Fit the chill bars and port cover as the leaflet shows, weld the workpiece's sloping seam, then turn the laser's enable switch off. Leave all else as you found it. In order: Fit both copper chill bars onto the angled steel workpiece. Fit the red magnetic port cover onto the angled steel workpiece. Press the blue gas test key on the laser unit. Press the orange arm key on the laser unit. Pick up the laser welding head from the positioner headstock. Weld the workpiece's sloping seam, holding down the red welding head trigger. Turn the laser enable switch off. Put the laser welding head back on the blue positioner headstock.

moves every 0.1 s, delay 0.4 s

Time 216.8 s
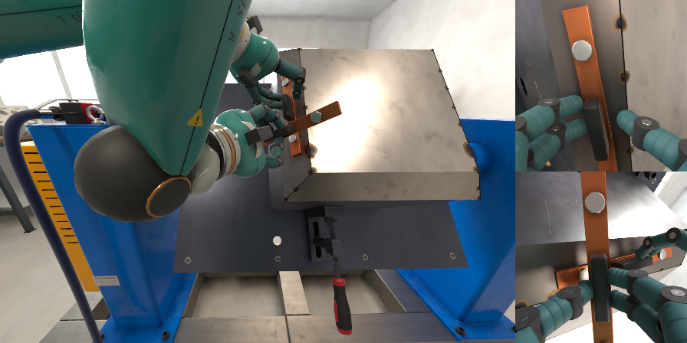C520 R509511332552499586464409521008t500487645i512512646m488512646e513446273 L517496351563546562576477439031t500525643i512474646m488480645e413485285 E500520

hold
Li500501500
hold
hold
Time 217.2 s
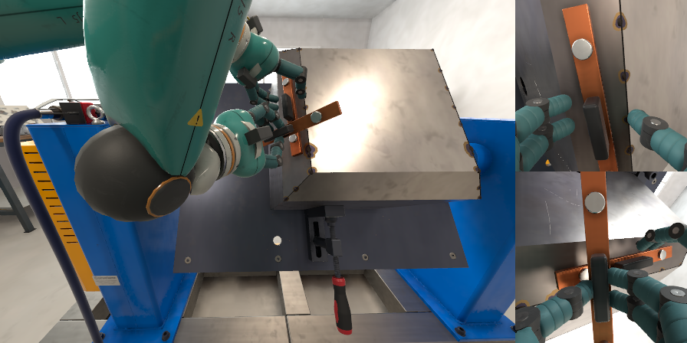C520 R509511332552499586464409521008t500487645i512512646m488512646e513446273 L517496351563546562576477439050t500533645i512466647m488467646e413485285 E500520

L500498500
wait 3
L495496495t500498500i500502500m500501500
L490493490t500494499i500505499m500504500
R499498499 L483489485t500498500i500502500m500501500
R497497498 L478486481t500501500m500501500
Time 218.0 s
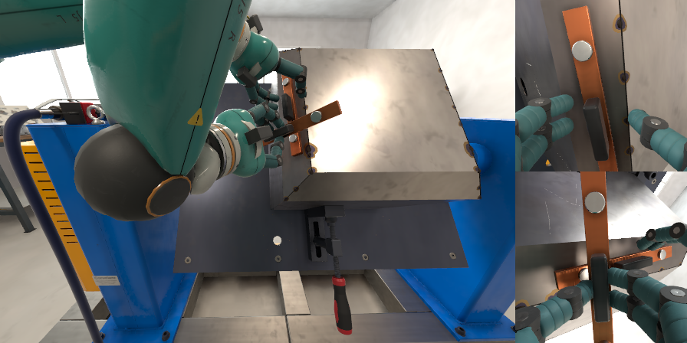C520 R509511332552499586464409521008t500487645i512512646m488512646e513446273 L517496351563546562576477439049t500534645i512467647m488467646e413485285 E500520

R496496496 L474481481
R496496495 L473478483
R501497494501500503500 L475482491499498502500
R508498492502501508500 L475489499498494505500
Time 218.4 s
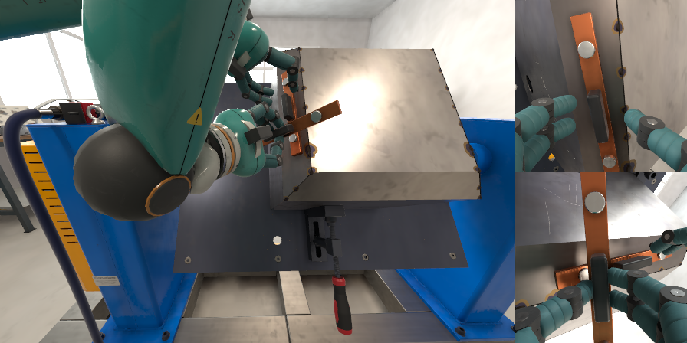C520 R509510332552499586464409521008t500487645i512512646m488512646e513446273 L511492346563546562576477439044t500530645i512470646m488469646e408484283 E500520

R517498489502501513500 L470491504496491507500
R522498485502502516500 L465491504495489508500
R522498483503502518500 L467493500496490508500
R522498484503502518500 L473496496498494506500
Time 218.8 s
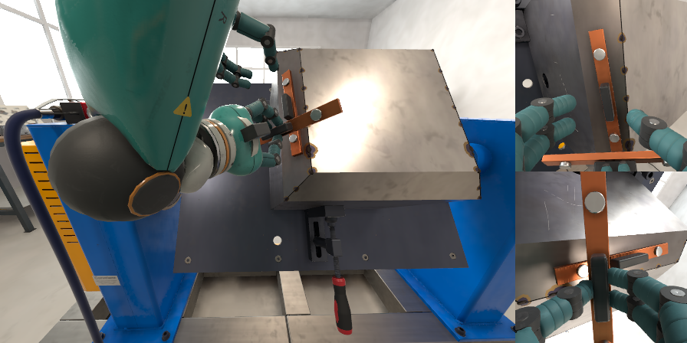C520 R508509330552500586467408520008t500487645i512512646m488512646e513445272 L500485341561548563578478441046t500532645i512469647m488469646e398478278 E500520

R523498484503502518500 L479499494499496503500
R523498484503502518500 L484501492499497502500
R521498485502502517500 L486501491499498502500
R520497487502503517500 L486501491499498502500
